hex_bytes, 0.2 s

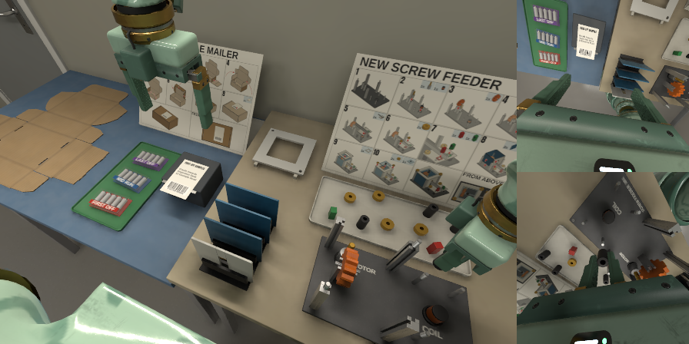R 308 398 156, 0 100 0, -79 0 -61, 19. L -138 249 344, 0 100 0, 92 0 -39, 110. Base. Camera 1384, 0 76 65, 100 0 0

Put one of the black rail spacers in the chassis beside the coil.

80F812920800800800FFD800800800800800800000800800800
